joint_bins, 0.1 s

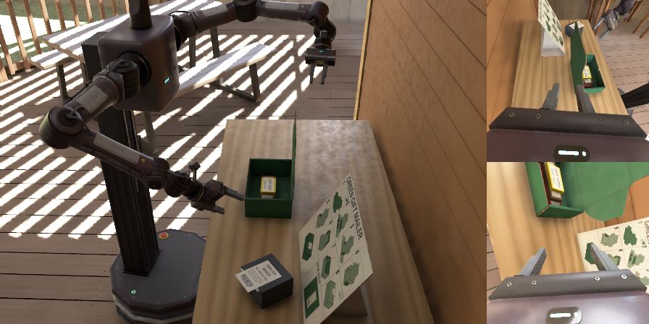R joints 84 100 -126 118 -6 7 -3, 430 -324 959, 64 45 -62, 70 -2 71, 85. L joints 105 33 -112 47 -68 66 25, 639 193 1175, -2 -76 -65, -100 3 0, 31. Torso joints 820. Base. Camera 770 -1496 1950, -20 80 -56, 97 23 -2

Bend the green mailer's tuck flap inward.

128 128 128 128 128 128 128 196 128 128 128 128 128 128 128 72 128 124 107 132
